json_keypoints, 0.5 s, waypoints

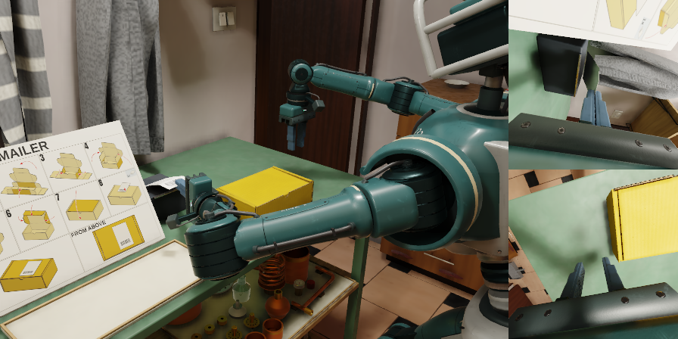R 561 -163 900, 0 0 -100, 1 100 0, 33. L 634 207 869, 97 -26 0, 0 0 100, 0. Base. Camera -204 896 1359, 61 -70 -38, -75 -66 2
{"right": {"points": [561.4, -163.4, 1020.1, 560.7, -189.2, 900.0, 561.0, -136.7, 900.1]}, "left": {"points": [518.5, 238.1, 868.8, 634.4, 207.3, 878.8, 634.4, 207.3, 858.8]}, "base": [0.0, 0.0, 0.000]}

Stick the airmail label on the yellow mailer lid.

{"right": {"points": [561.3, -163.1, 1020.1, 560.7, -189.0, 900.1, 561.0, -136.5, 900.2]}, "left": {"points": [456.8, 235.3, 909.9, 572.7, 204.5, 921.6, 572.9, 204.3, 901.3]}}
